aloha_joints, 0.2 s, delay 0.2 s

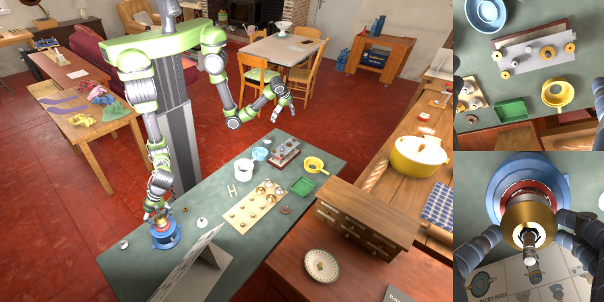R joints 25 -6 124 -38 -102 -119, 361 -422 932, 1 1 -100, 16 99 1, 51, tips 0 -35 145, 12 34 146, -12 33 146. L joints 35 9 133 -23 -106 -158, 385 480 1067, 0 0 -100, 34 94 0, 126, tips 0 75 145, 12 -74 147, -12 -74 147. Torso joints 666. Base. Camera 1036 -610 1875, -55 51 -66, 70 72 -3
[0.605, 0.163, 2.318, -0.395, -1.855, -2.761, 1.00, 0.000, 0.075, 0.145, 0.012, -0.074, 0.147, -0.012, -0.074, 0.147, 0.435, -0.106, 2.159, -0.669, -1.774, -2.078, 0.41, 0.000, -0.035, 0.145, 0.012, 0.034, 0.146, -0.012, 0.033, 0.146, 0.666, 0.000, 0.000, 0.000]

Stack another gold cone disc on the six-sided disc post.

[0.605, 0.163, 2.318, -0.395, -1.855, -2.761, 1.00, 0.000, 0.075, 0.145, 0.012, -0.074, 0.147, -0.012, -0.074, 0.147, 0.431, -0.103, 2.149, -0.679, -1.786, -2.056, 0.29, 0.000, -0.030, 0.145, 0.012, 0.030, 0.146, -0.012, 0.031, 0.146, 0.666, 0.000, 0.000, 0.000]
